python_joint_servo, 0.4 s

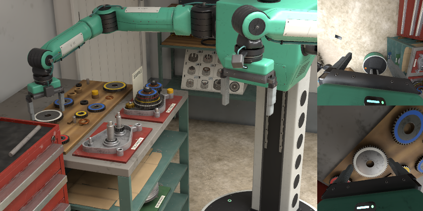R joints 88 73 -97 77 -89 81 -70, 577 -621 43, 0 -1 -100, -96 28 0, 110. L joints 114 35 -100 76 -72 98 -139, 675 236 307, 0 0 -100, 0 -100 0, 110. Torso joints 599. Base. Camera 1765 771 836, -74 -55 -40, -58 81 -3
right.servo_j([1.533, 1.271, -1.694, 1.349, -1.556, 1.411, -1.214])
right.gripper.move(0.110)
left.servo_j([1.997, 0.604, -1.753, 1.324, -1.249, 1.717, -2.429])
left.gripper.move(0.110)
torso.move(0.599)
base.move(0.000, 0.000, 0.000)

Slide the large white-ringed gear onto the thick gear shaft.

right.servo_j([1.516, 1.266, -1.697, 1.343, -1.556, 1.391, -1.214])
